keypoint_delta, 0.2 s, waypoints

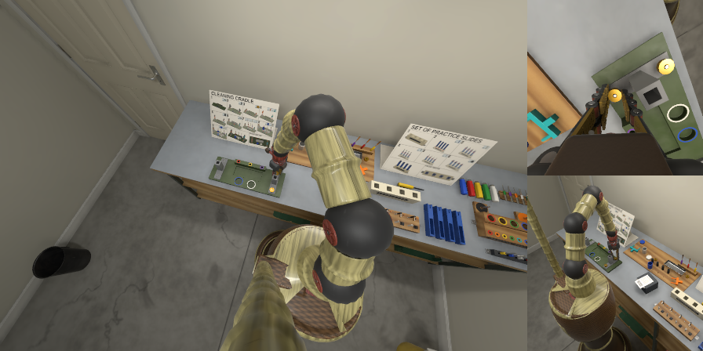R 79 967 424, 0 100 0, -70 0 -71, 25. Base. Camera 1015, 0 92 39, 100 0 0

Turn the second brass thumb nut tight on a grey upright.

R501500499514499492484499509 B500500500
